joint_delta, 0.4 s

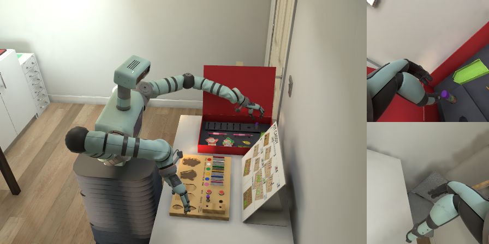R joints 35 143 -25 120 -100 70 -123, 400 -472 300, 0 0 -100, 64 -77 0, 81, tips 13 -10 103, 18 89 104, 3 90 105. L joints 74 63 -66 68 64 -44 58, 723 372 93, 26 3 -97, -96 -11 -26, 30, tips 13 -18 104, 17 -61 106, 3 -60 105. Torso joints 197. Base. Camera 562 -1288 1266, -13 80 -59, 99 14 -4

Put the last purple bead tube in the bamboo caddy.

R499500501500500500500500 L486482500481477519503499t500500500i500501500m500500500 B500500500
